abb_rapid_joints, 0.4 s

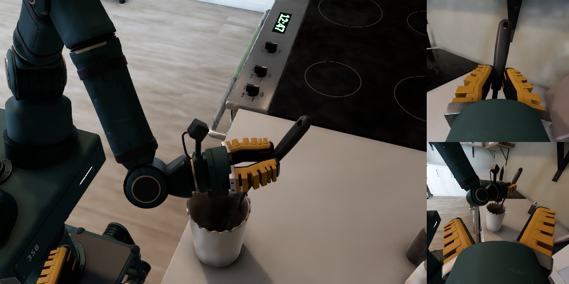R joints 31 10 3 117 66 83 29, 463 -225 280, 29 96 -7, 92 -25 30, 87. L joints -46 42 -17 113 59 -81 146, 613 39 256, 88 47 9, 47 -88 1, 15. Torso joints 101. Camera 678 -423 798, -22 64 -74, 95 33 0
T_ROB_R: MoveAbsJ [30.6,10.0,3.3,116.9,65.5,83.0,29.1], vmax, fine, tool0;
T_ROB_R: g_MoveTo 87.0;
T_ROB_L: MoveAbsJ [-45.6,41.8,-17.3,113.3,59.1,-80.9,146.0], vmax, fine, tool0;
T_ROB_L: g_MoveTo 15.0;
Set_torso [100.8];

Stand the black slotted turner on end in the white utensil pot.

T_ROB_R: MoveAbsJ [30.6,9.9,3.3,116.8,65.5,83.1,29.2], vmax, fine, tool0;
T_ROB_L: MoveAbsJ [-44.8,45.6,-17.6,114.0,59.3,-81.3,150.4], vmax, fine, tool0;
T_ROB_L: g_MoveTo 7.6;
